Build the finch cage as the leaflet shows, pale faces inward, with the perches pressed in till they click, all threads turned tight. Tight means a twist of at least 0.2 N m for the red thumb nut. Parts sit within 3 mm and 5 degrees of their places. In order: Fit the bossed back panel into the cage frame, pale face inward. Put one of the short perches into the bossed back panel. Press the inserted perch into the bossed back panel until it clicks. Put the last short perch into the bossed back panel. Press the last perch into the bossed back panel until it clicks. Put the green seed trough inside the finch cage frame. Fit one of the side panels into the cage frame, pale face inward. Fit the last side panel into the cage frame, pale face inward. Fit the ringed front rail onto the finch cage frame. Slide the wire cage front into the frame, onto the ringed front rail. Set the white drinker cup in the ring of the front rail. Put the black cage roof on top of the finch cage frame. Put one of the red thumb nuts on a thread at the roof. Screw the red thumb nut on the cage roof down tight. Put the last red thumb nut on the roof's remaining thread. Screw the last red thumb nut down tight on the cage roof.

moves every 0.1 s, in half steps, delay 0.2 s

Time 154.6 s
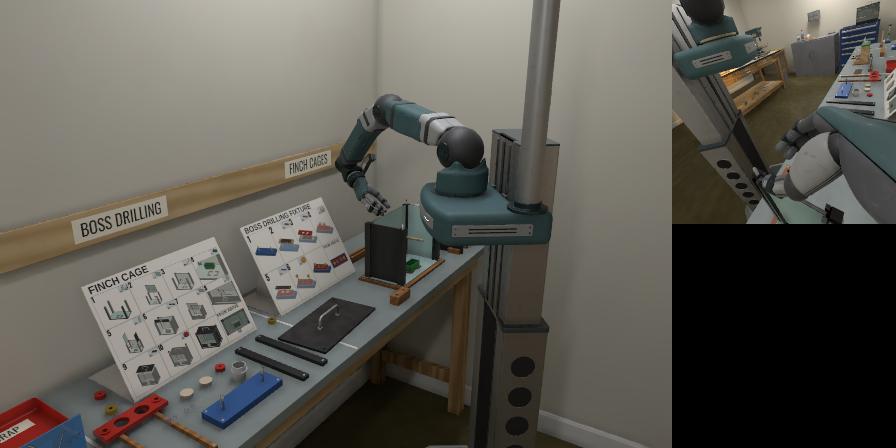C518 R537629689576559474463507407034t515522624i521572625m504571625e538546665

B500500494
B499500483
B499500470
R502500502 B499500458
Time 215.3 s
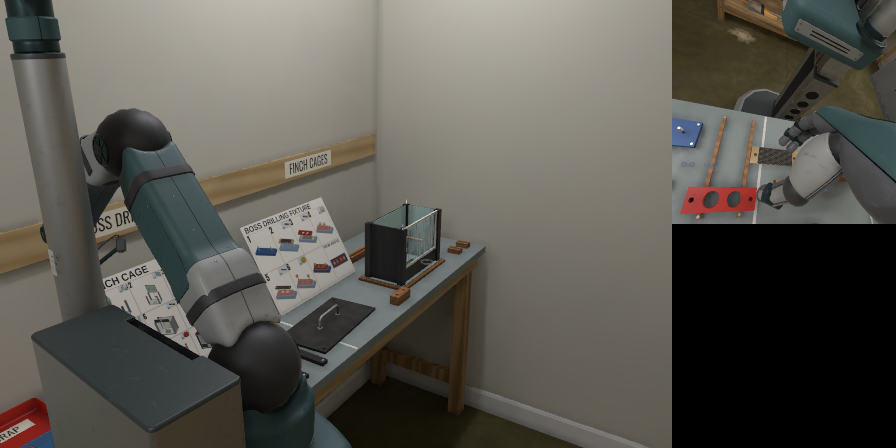C518 R388634485500592538537536414058t515510624i521583625m504583625e429530437

R524524530521564503500
R523526531520564504500
R523526534519564506500
R526524534517566507500
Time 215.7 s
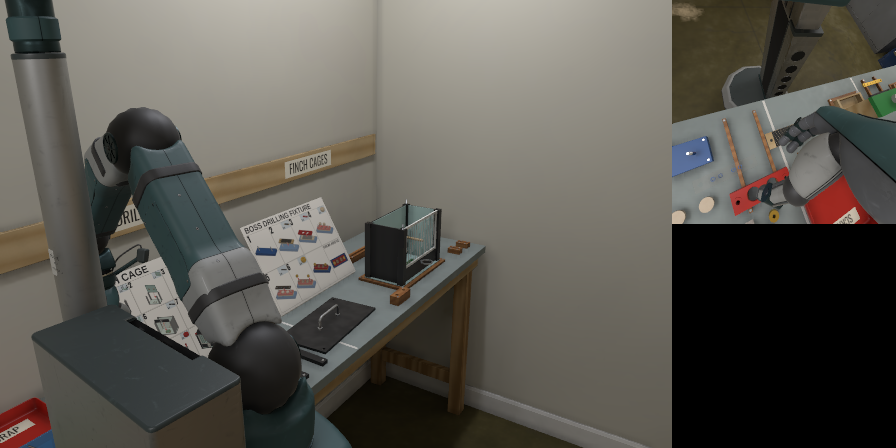C518 R394639492519585549495550414058t515510624i521583625m504583625e432529439

R526524534517566507500
R525524535516564509500
R524524537515564510500
R524524537513566512500
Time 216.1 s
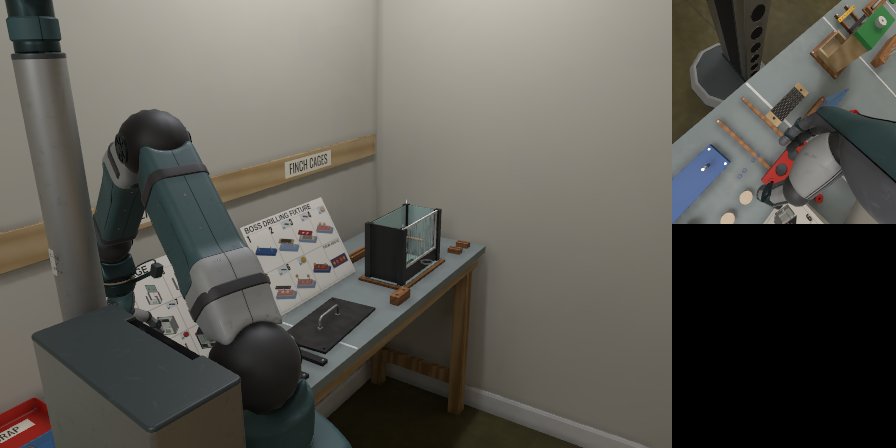C518 R400645499538580545454559434058t515510624i521583625m504583625e434531443

R526524537513566512500
R528524538512564513500
R528524538512564513500
R528524538512564516500
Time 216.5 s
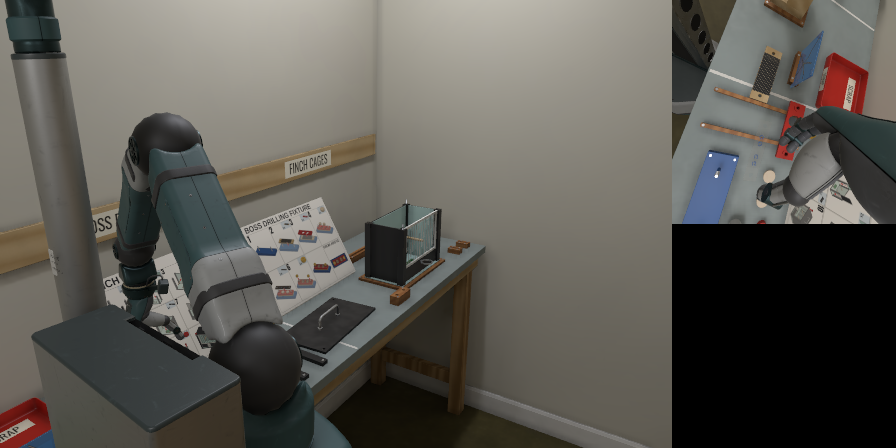C518 R406650507551580531425559469058t515510624i521583625m504583625e437532447

R528524538511564518500
R529522539511564518500
R529522539510564519500
R531522538510564522500
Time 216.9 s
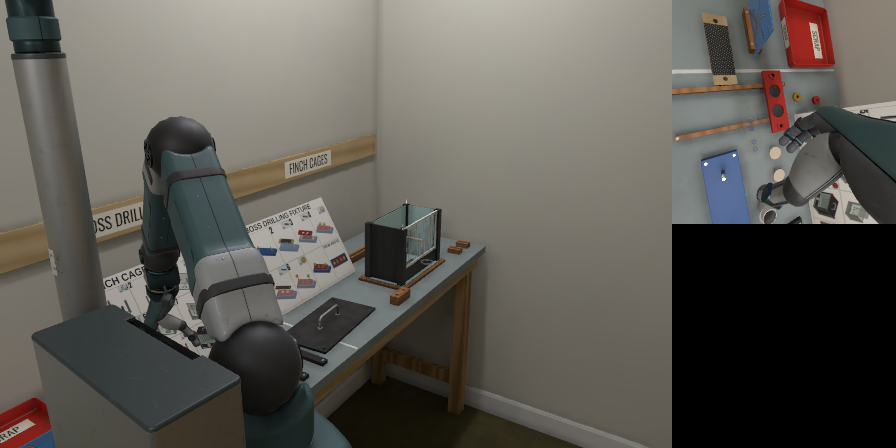C518 R412655514552585513414550513058t515510624i521583625m504583625e441534452

R533522538510564522500
R533522538510562522500
R535522539510562525500
R535522539509562526500
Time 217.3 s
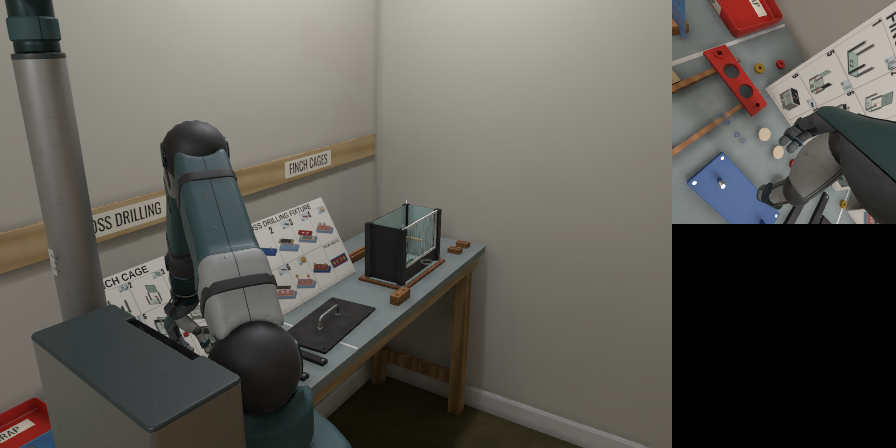C518 R418660522540592497424535555058t515510624i521583625m504583625e445536456

R536524537510560528500
R536524535510560528500
R538522536510560531500
R538524536509558532500
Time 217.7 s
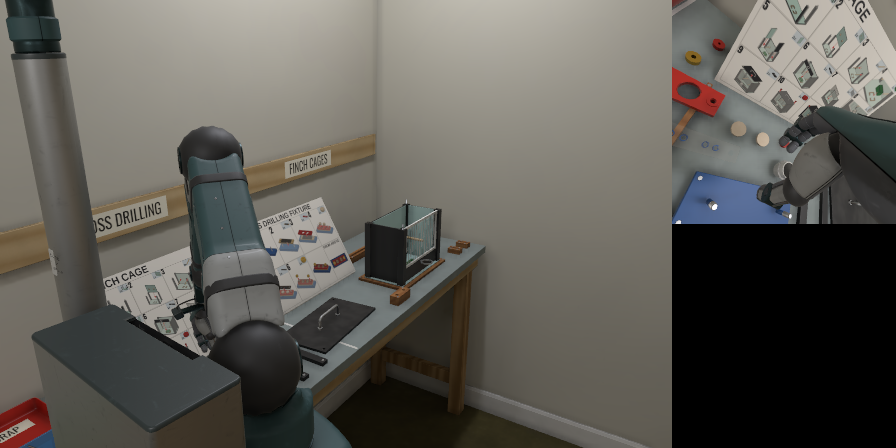C518 R424666530518598490451518585058t515510624i521583625m504583625e449539460

R539524534511558533500
R539524532509556535500
R540524533511556536500
R539526532511554536500
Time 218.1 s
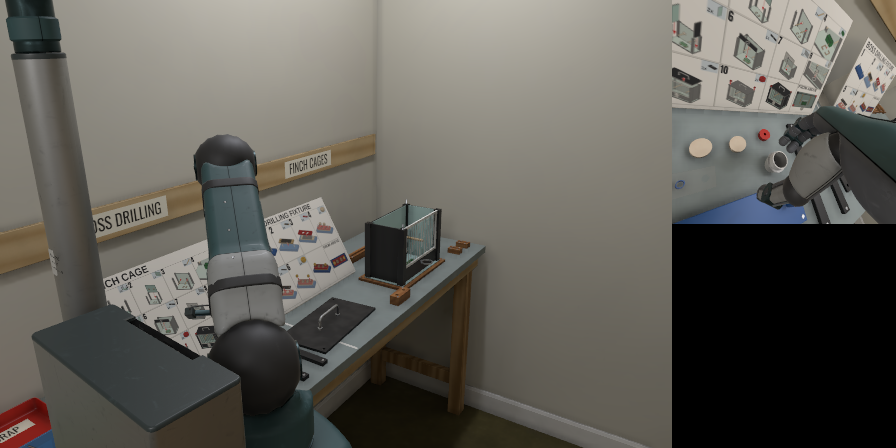C518 R431671537490599494490505599058t515510624i521583625m504583625e454543465

R534522528509546532500
R527518521507534525500
R515510510505520515500
hold
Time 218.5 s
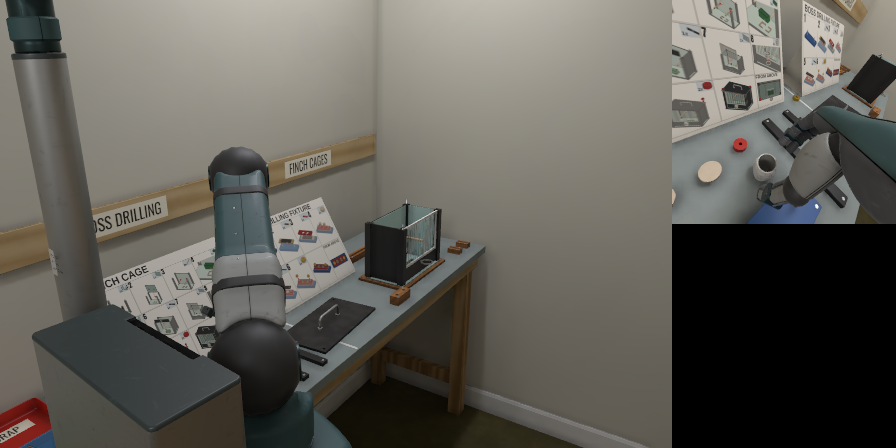C518 R437675544466594508525500597058t515510624i521583625m504583625e458549470

hold
hold
R492514512500498500500
R483530522500496500500
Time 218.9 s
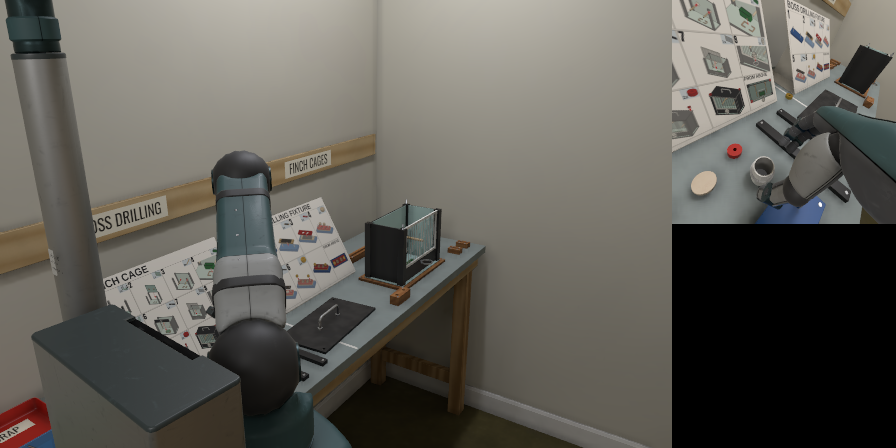C518 R438676545463592512530500595058t515510624i521583625m504583625e459551471

R483540522
R488540513500498500500
R495536506500498500500
R499530501
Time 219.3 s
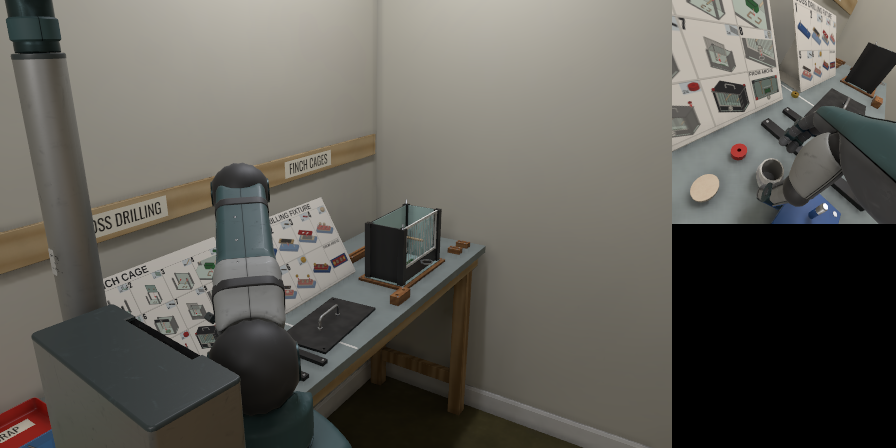C518 R435683549463592511529500596058t515510624i521583625m504583625e458556473

R500516500
hold
hold
R501500499
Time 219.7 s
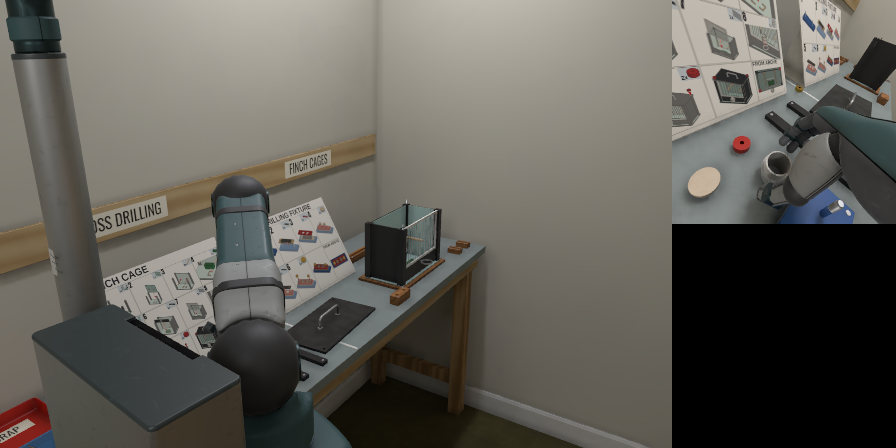C518 R434688549463592511528500596058t515510624i521583625m504583625e457562476

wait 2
Rt500513500i500488500m500488500
Ri500487500
Rt500512500i500488500m500488500
Rt500510500i500490500m500493500
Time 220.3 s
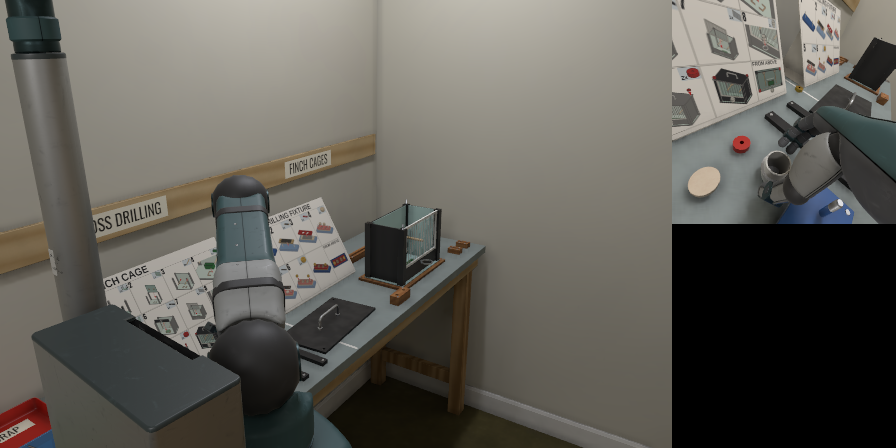C518 R435688549463592511528500596046t515516625i521577625m504577625e457562476

Rt500502499i500498500m500499500
Rt500505498i500498499m500498499
Rt501508498i500496499m500497499
hold
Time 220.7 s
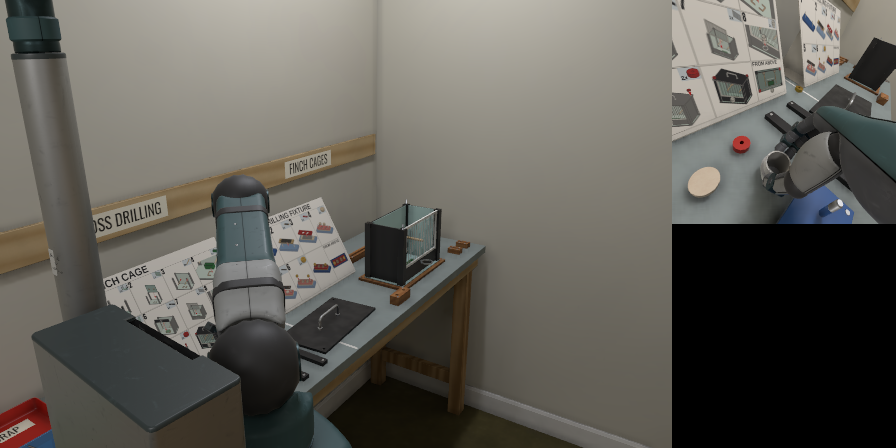C518 R435688549463592511528500596031t515523624i521569625m504570625e457562476

Rt500508499i500494499m500496499
Rt500509499i499493499m500495499
Rt500509498
R500500500
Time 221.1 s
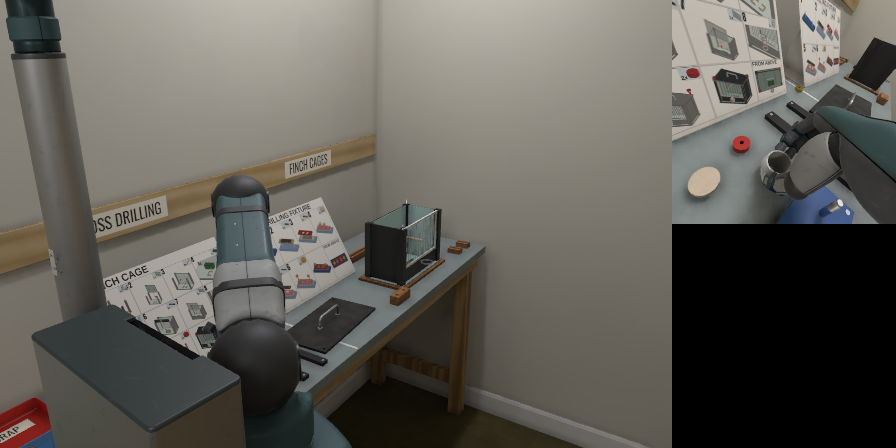C518 R435688549463592511528500596029t515525624i521568625m504569625e457562476

hold
R500484500t500506499i500496499m500497500
R500456500
R500432500m500497499
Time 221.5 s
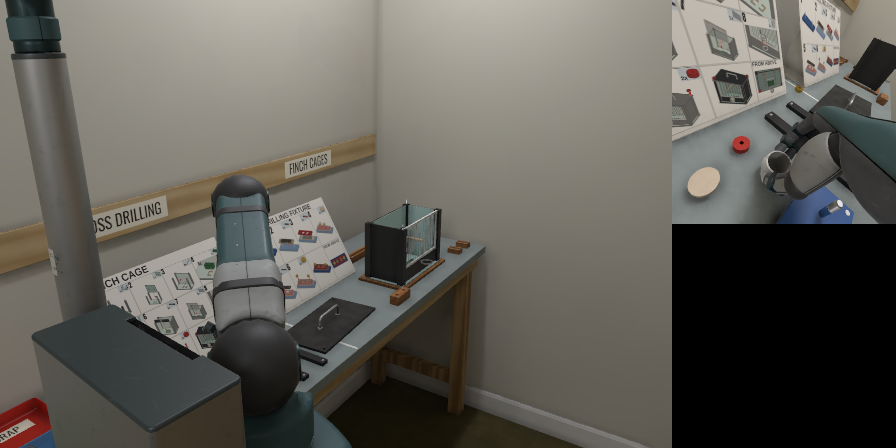C518 R435687549463592511528500596028t515525624i521568626m504569625e457562476

R500422500
R500426500500500500500
R503438497
R521446492500504500500
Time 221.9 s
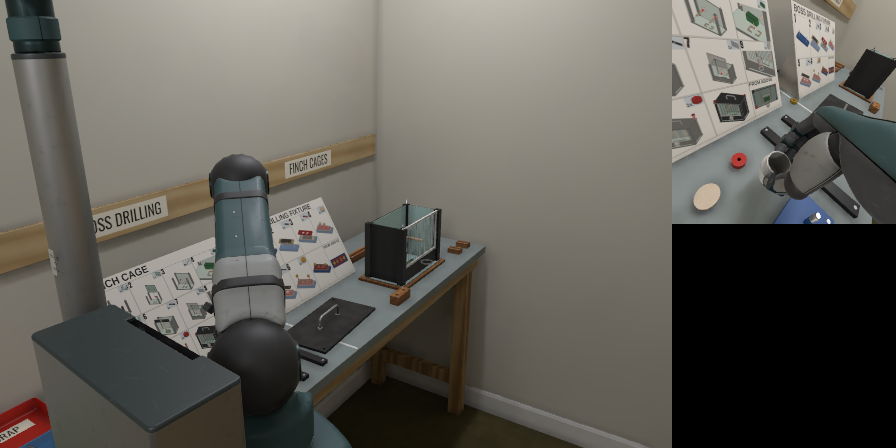C518 R435673549463592511528500596028t515524624i521568625m504568625e458552471

R550446483500510500500
R579456474499516501500
R597478469499520501500
R606496465499520501500t500508498i500495498
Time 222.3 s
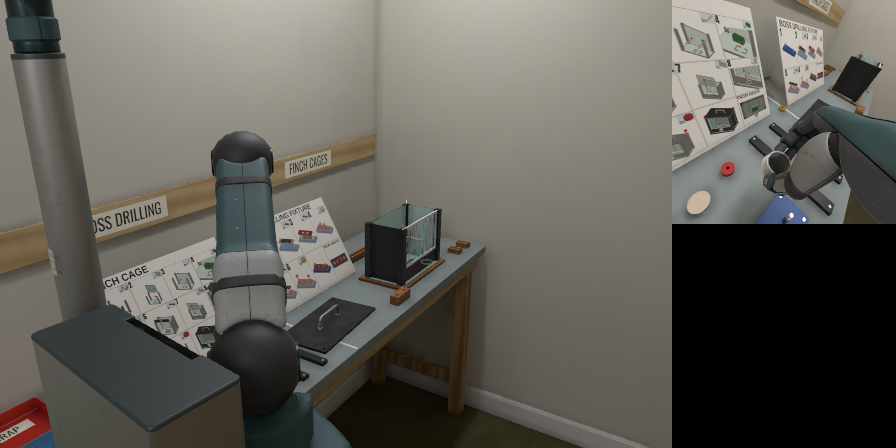C518 R442662547463592513533500594028t515524624i521567625m504568625e461542465

R606502465500522500500t500509498
R607500464500522500500t501510498i500494499m500497499
R610500464500522500500t501508498i500495499
R610500464500522500500t501509498i500494499m500496499
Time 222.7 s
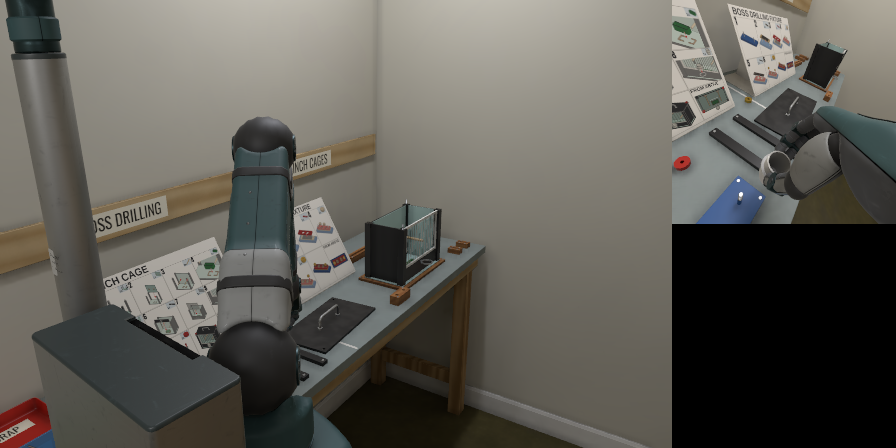C518 R463660540464592518547501588028t515525624i521567625m504568625e470536462

R611500465499522499500t500510498
R611500465500522497500
R610500464500522497500
R601500464499520499500
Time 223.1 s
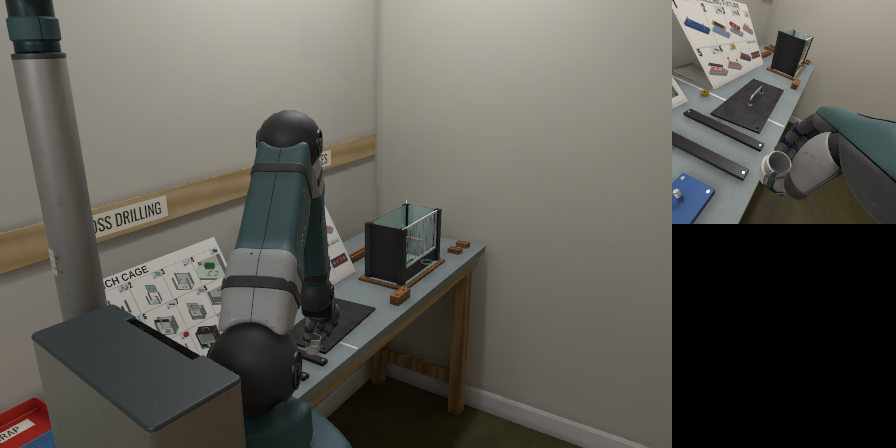C518 R486660533468592524561501579028t515525624i521567625m504568625e481533459

R585500471499518499500
R560500481501512499500
R529500491t501506499i499496499m500497499
hold
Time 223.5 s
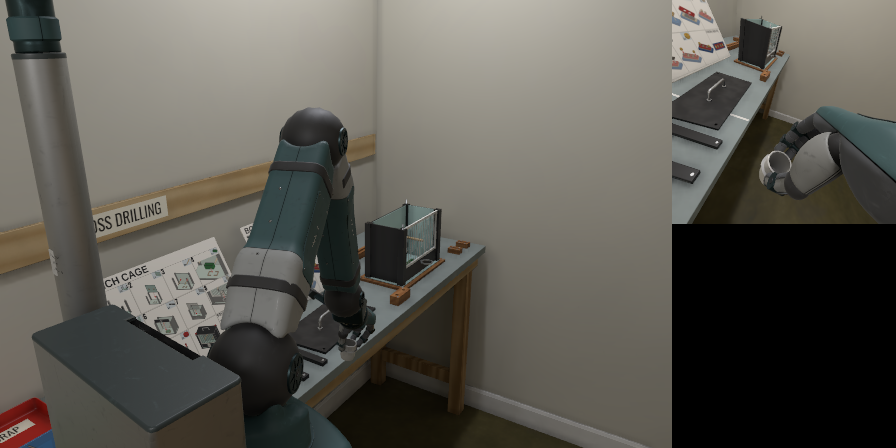C518 R505660526472592528571500570028t515525624i521567625m504568626e490532456

R503500500499500499500
hold
hold
B501500500
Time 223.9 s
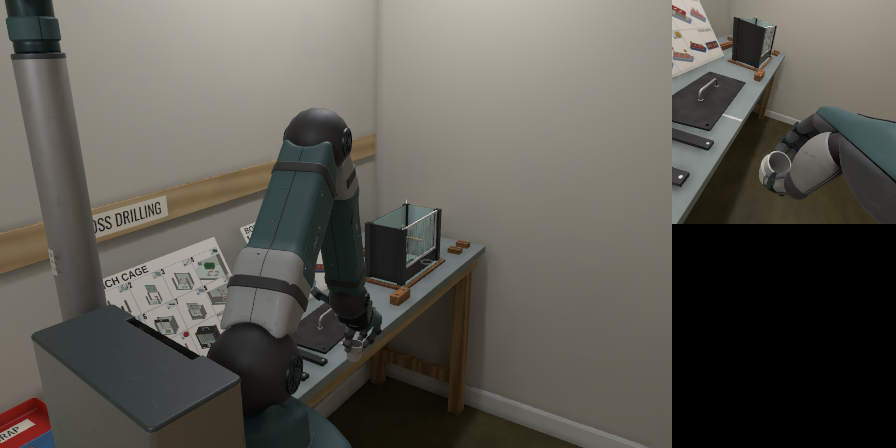C518 R507660526473592528572500570028t515525624i521568625m504568625e491532455

B505500501
B511500502
B517500503
B523500504
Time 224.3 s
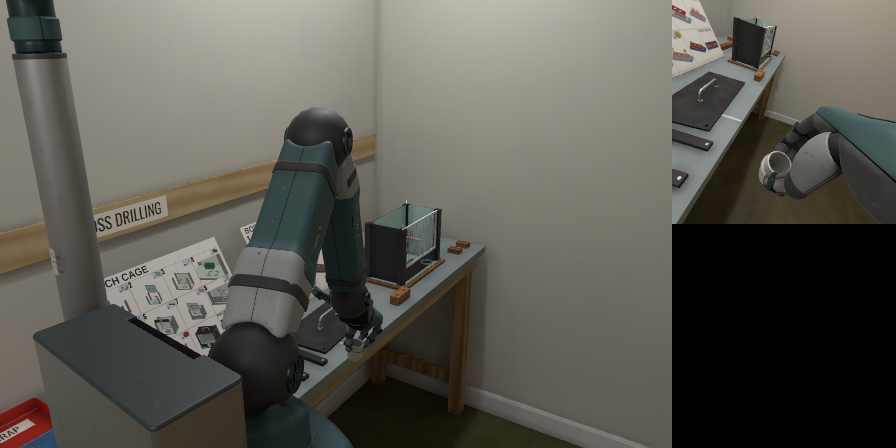C518 R508660527473592528572499570028t515525624i521568625m504568625e492532456

B529500506
R500500500 B534500507
B539500508
B544500508
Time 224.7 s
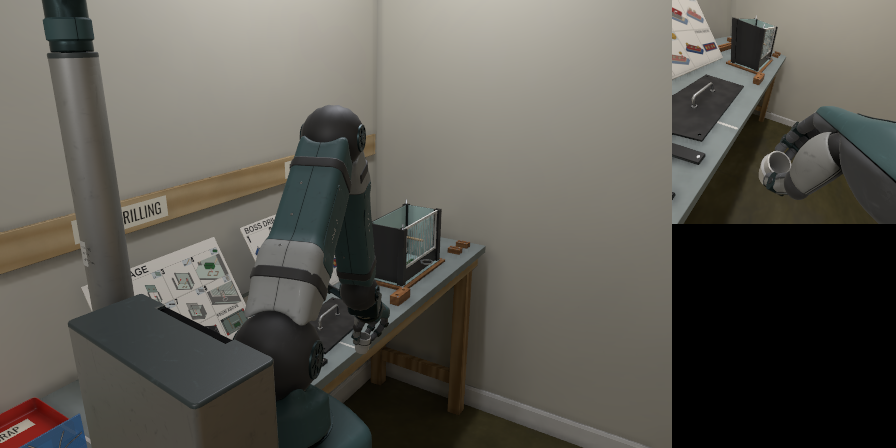C518 R513660535473592528571499571028t515525624i521568625m504568625e497532463

B549500509
B554501510
B558501511
B562501511
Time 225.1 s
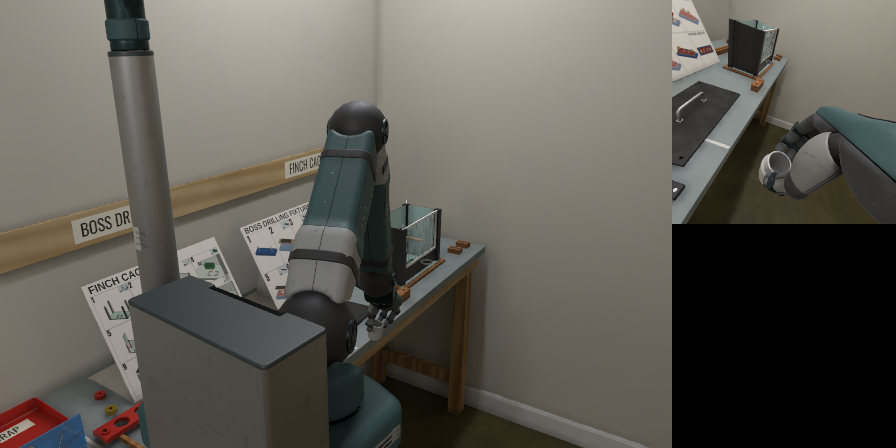C518 R522660551472592527569500572028t515525624i521568625m504568625e507532477

B564501510
B567501512
B570501512
B572501512
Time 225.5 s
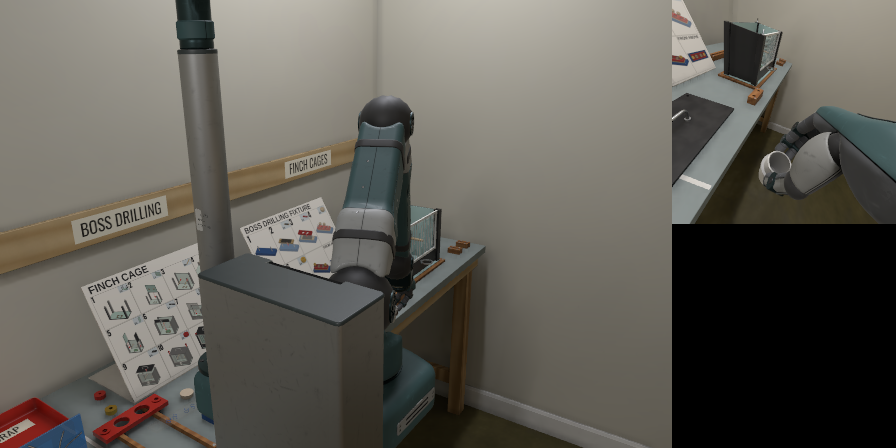C518 R533660573471592526567500575028t515525624i521568625m504568625e521532499

Rt499506499m501497499 B574501513
B575501513
B576501514
B577501513
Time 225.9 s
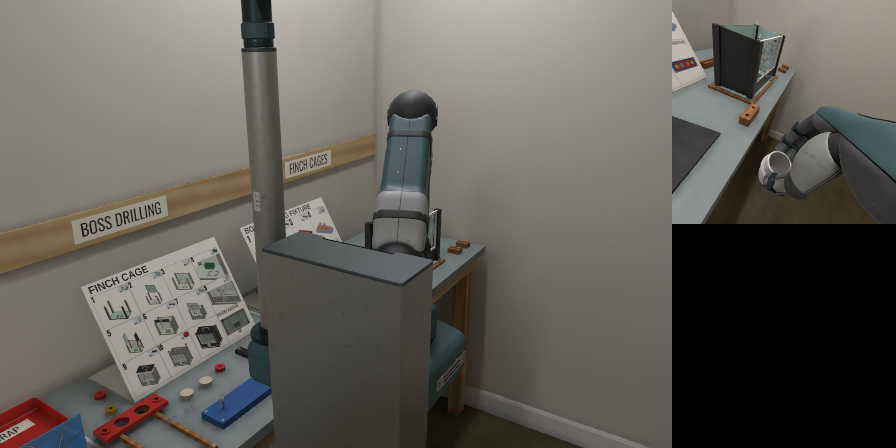C518 R545660599470592525564500577028t515524624i521567625m504568625e536532524

B576501514
B575501513
B574501513
B573501513
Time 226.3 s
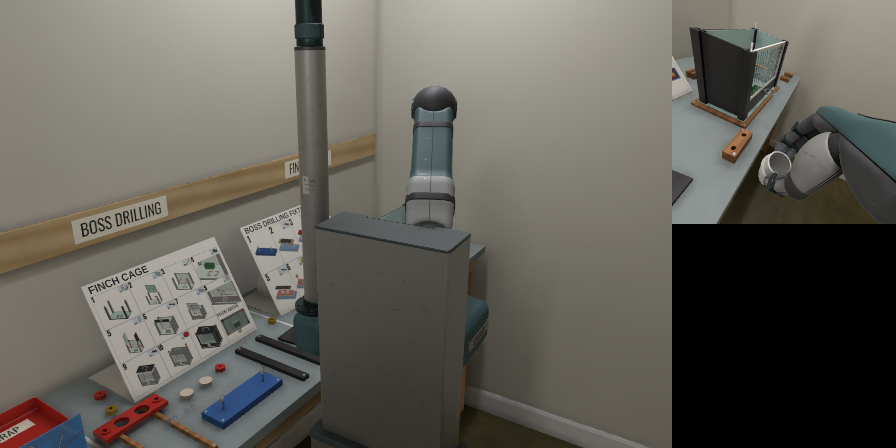C518 R558660627469592524560500580028t514524624i521567625m505568625e551532552

B570501513
B568501512
Rt501507499 B565501511
B562501511
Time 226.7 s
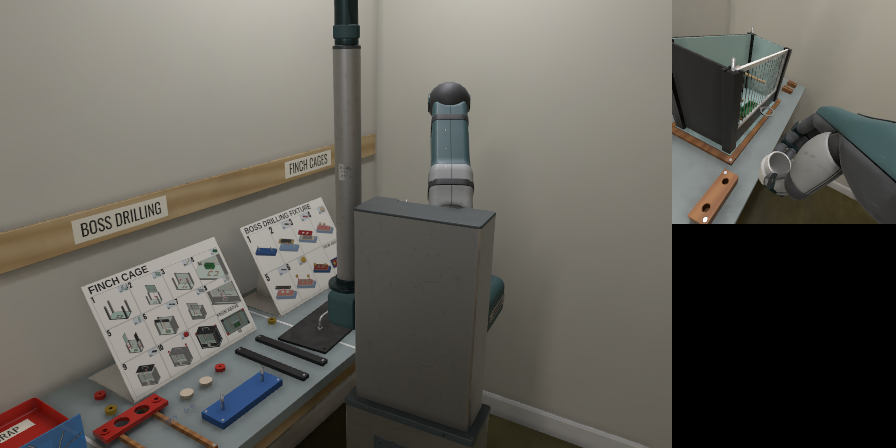C518 R568660654468592522557500582028t514524624i521567625m505568625e564532579

B558501510
B553500509
B550500508
B545500508
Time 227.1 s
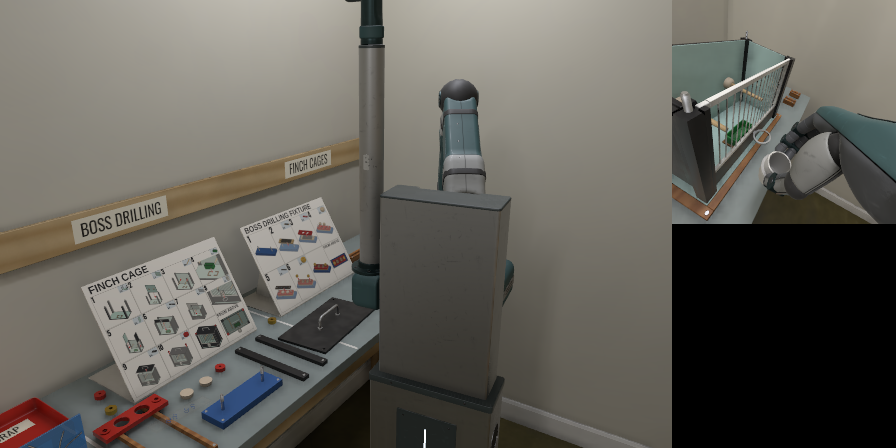C518 R576660677468592521554500584028t515524624i521567625m505568625e575532602

B540500508
B535500507
B529500506
B523500505
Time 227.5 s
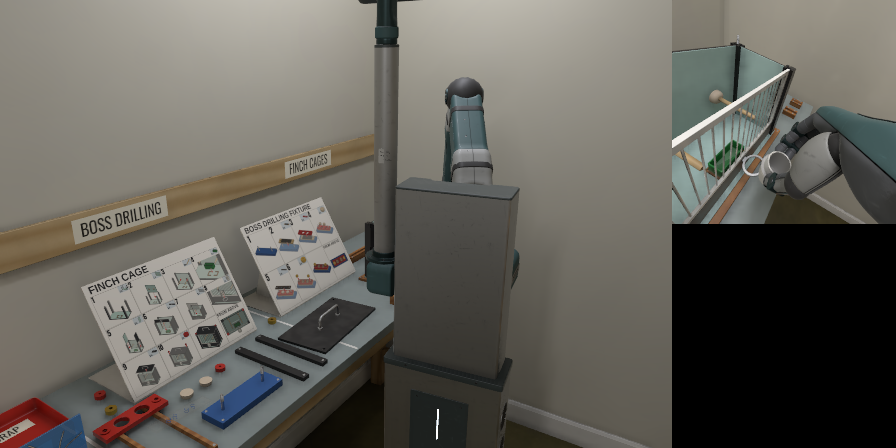C518 R581660694467592521553500585028t515524624i521567625m505568625e583532620

B518500503
B512500503
B506500502
hold
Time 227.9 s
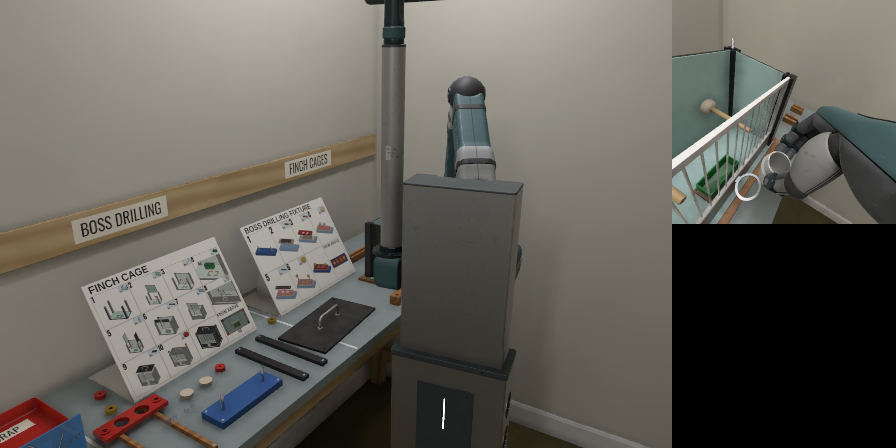C518 R584660702467592520552500586028t515524624i521567625m505568625e586532629

hold
Rt502506499
hold
hold
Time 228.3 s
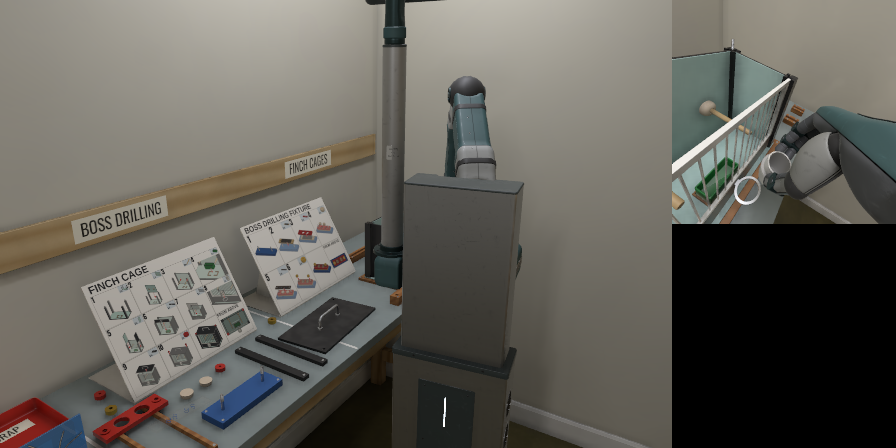C518 R583660703467592520551500586028t515524624i521567625m505568625e587532631

R499502498
R498516497500500500500
R498530494
R498536494
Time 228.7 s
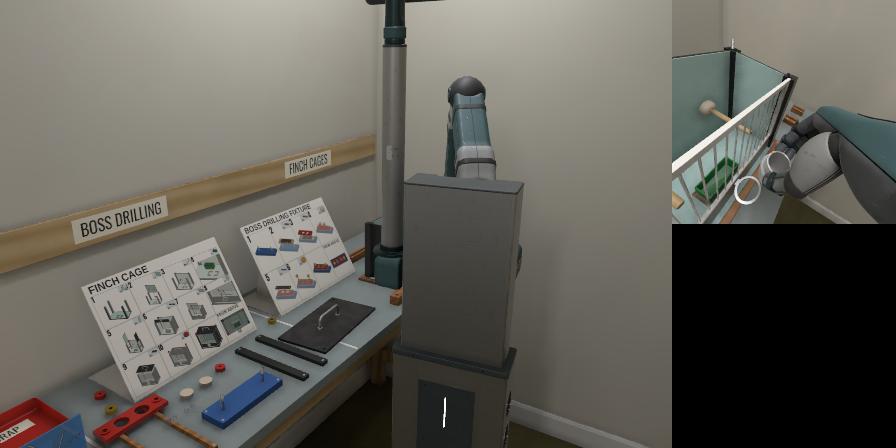C518 R583661703467592520551500586028t516524624i521567625m505568625e587532631

R499530496
R498518497
R499506498t499507499i500496499
hold
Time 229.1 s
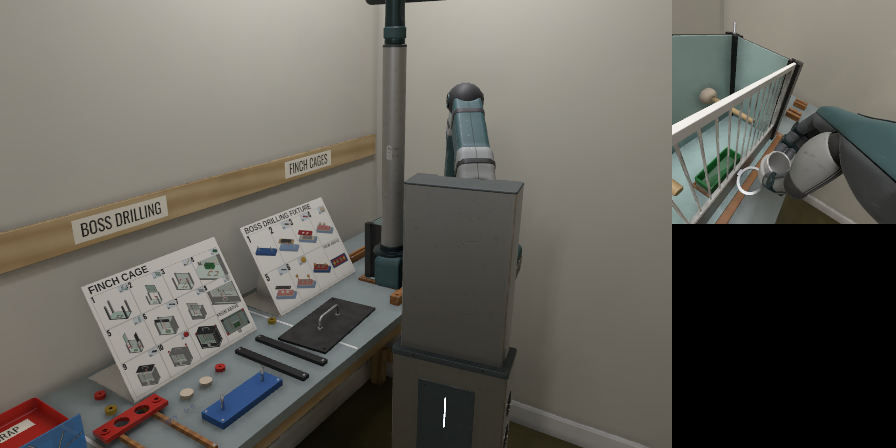C518 R583667702467592520551500586028t516524624i521567625m505568625e587537635

hold
R486512504498498501500
R473524510498494501500
R473530510
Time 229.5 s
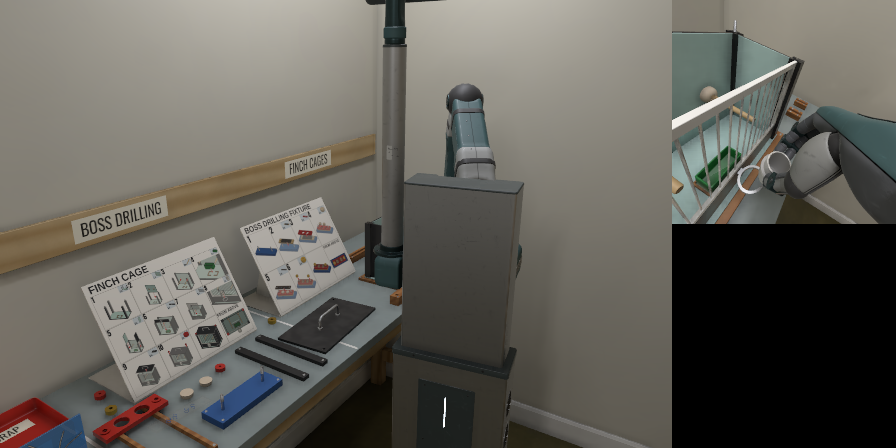C518 R583668702467592520551500586028t515524625i521567625m505568625e587538635

R484530508
R492528503500498500500
R496526501
R496526501
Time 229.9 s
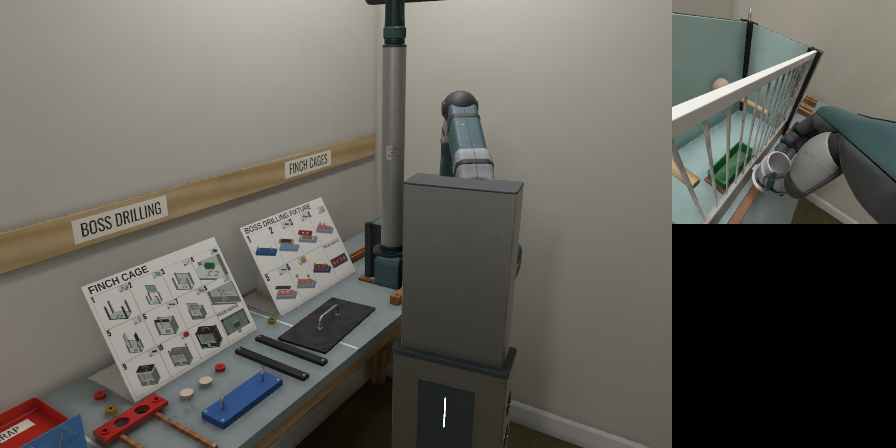C518 R578674704466592518549501587028t515524625i521567625m505568625e585542639

R496524501
R498514501
hold
Rt501508498m499497499
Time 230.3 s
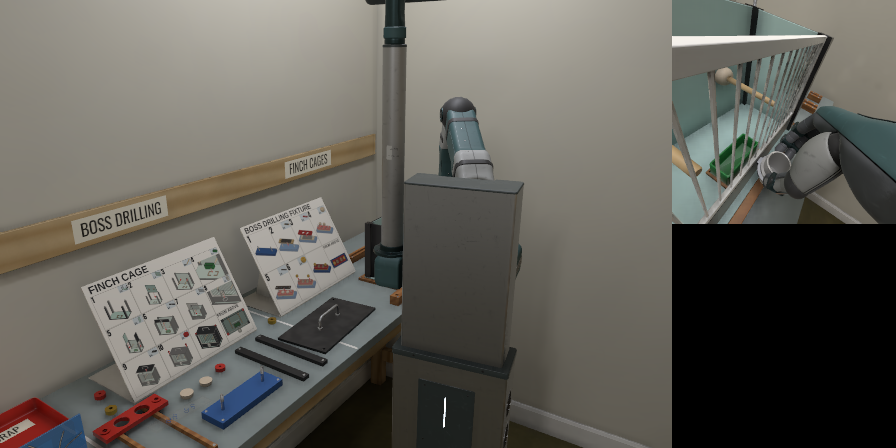C518 R577679704465592518548501588028t515524625i521567625m505568625e584547643

Rt501509498i500495499
R500502500500500500500t500507498i500496499m500497499
Rt499502500i500499500m501499500
Rt499498500i500501500m501501500
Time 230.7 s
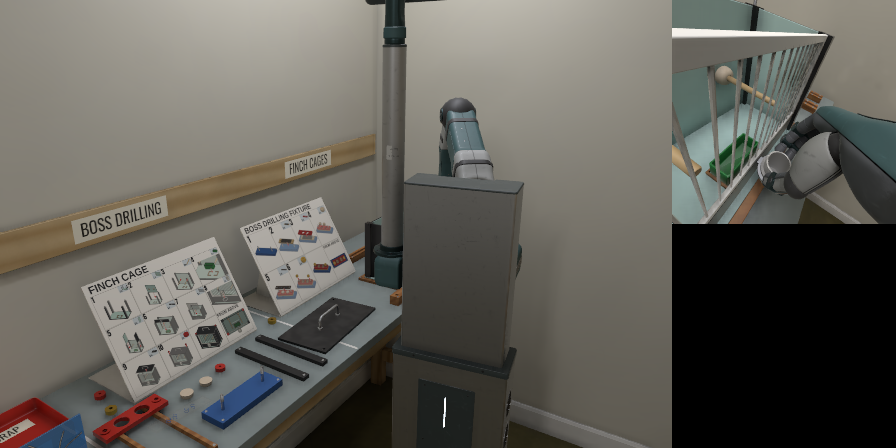C518 R577679704466592518548501588028t516524624i521567625m504568625e584548643

Rt499497500i500503500m500504500
Rt500495500i500505500m500506500
Rt500493500i500509500m500509500
Rt500495500i500507500
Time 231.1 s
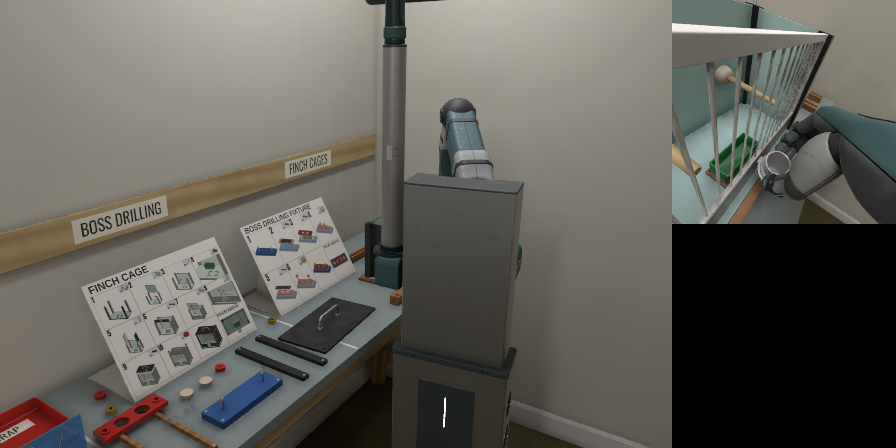C518 R577680704466592518548501588033t515522625i521569625m505570625e584548643

hold
hold
hold
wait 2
R502476496
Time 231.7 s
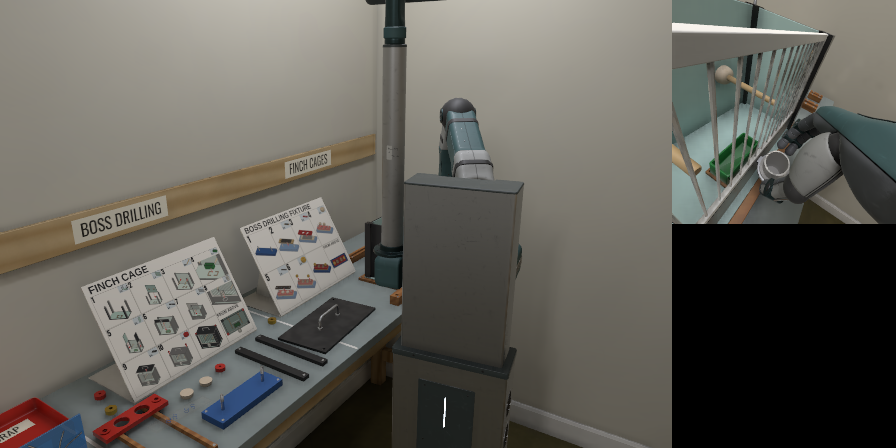C518 R577680704466592518548501588046t515516625i521577625m505578625e584548643

R507454488502500499500
R517446467501500497500
R521446448499500496500
R511438437497496495500
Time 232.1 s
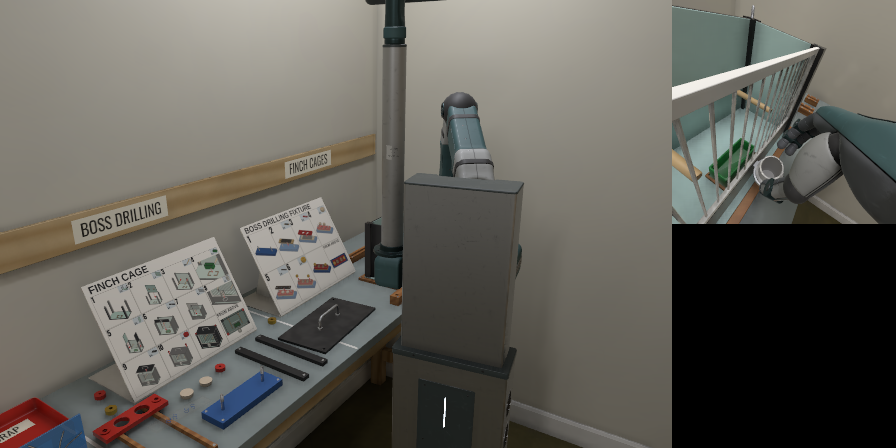C518 R578674702466592519548500588046t515516625i521577625m505578625e584544640

R493428435493490493500
R470420441490484492500
R456418448487478492500
R449416452487476492500
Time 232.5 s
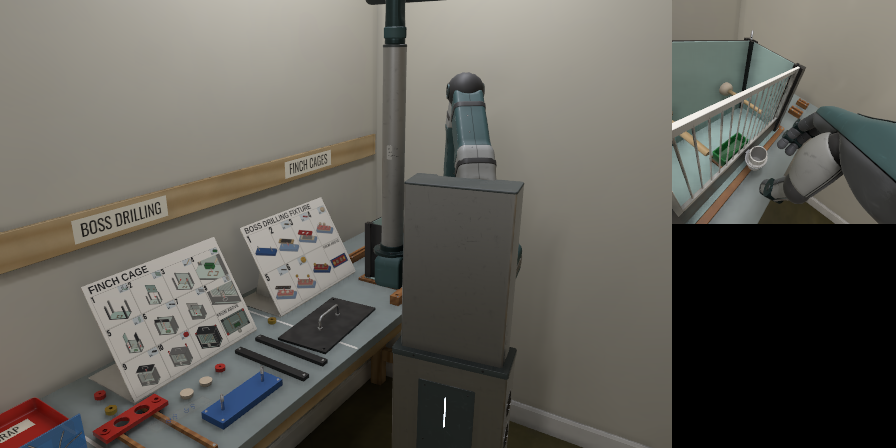C518 R579660689470594515544500590046t515516625i521577625m505578625e585530628

R445416453487474492500
R440422449487472492500
R435430445484470491500
R429450439483468489500
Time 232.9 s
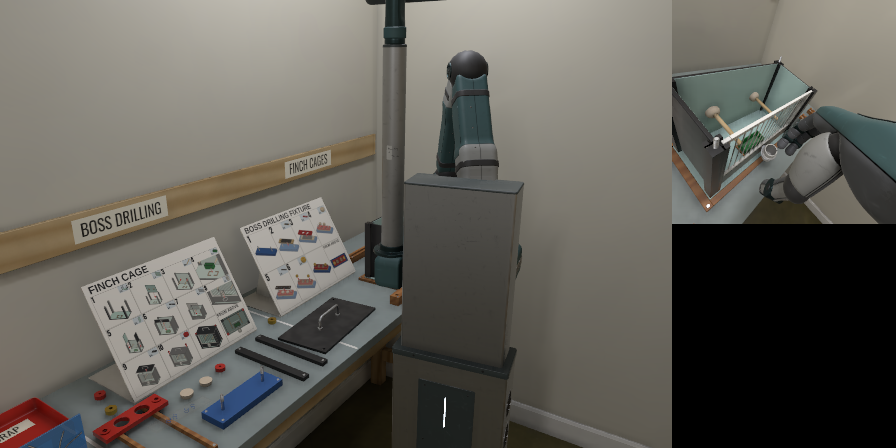C518 R569642678474597502528505596046t515516625i521577625m505578625e581516608

R424470435483464489500
R419496436483462489500
R420518438483462489500
R421534439483464489500
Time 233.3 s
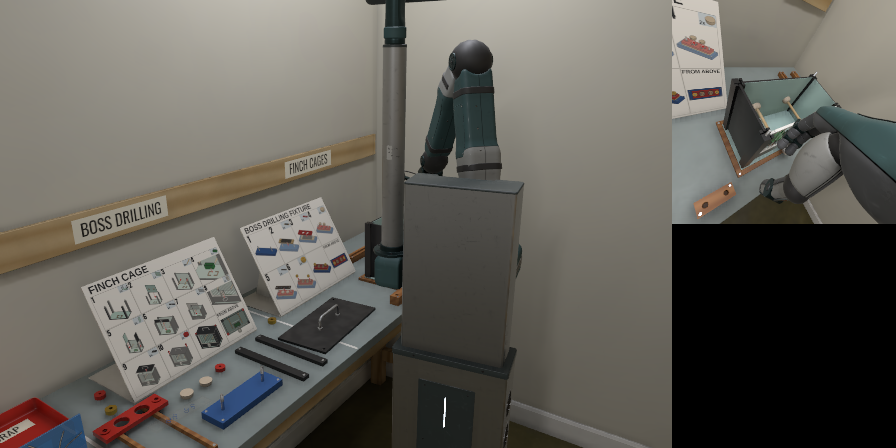C518 R556633665483598487505515599046t515516625i521577625m505578625e579509591

R423542438484464491500
R423546438484464491500
R424546440486464490500
R424546443486464490500
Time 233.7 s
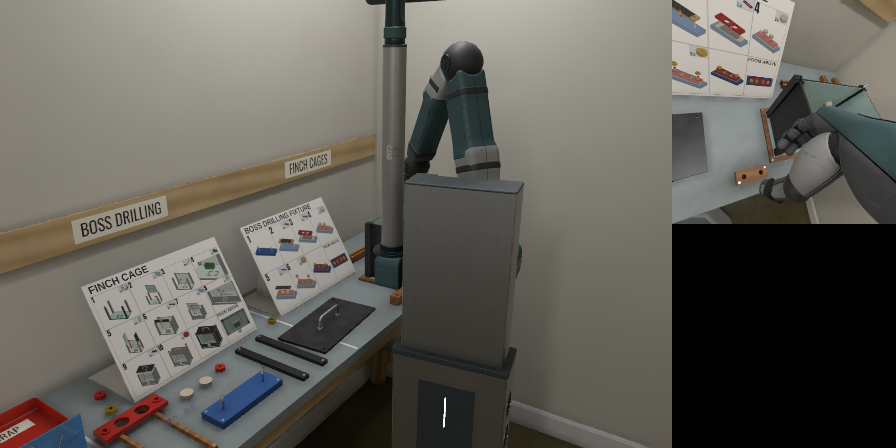C518 R542640652496596473481526595046t515516625i521577625m505578625e574510592

R424546443486464490500
R422544444488462489500
R422544444488462489500
R424546443488464489500
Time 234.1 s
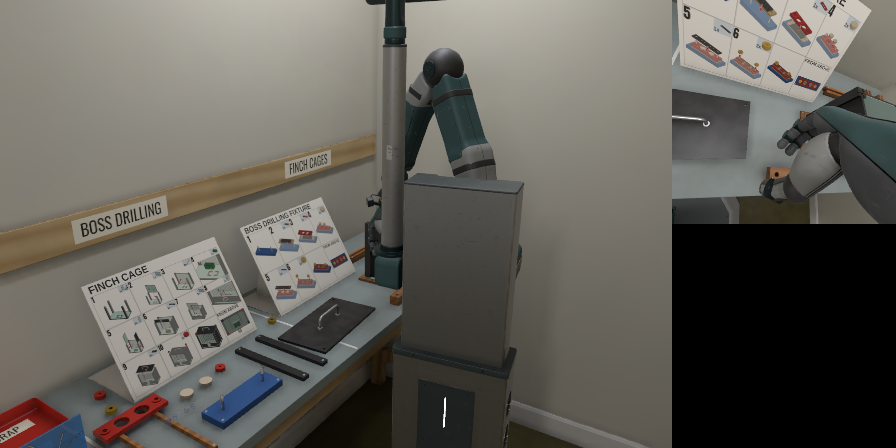C518 R526651639514592464457538582046t515516625i521577625m505578625e561515600

R424546443489464488500
R423546445489464488500
R423546445489464488500
R424546447491464487500
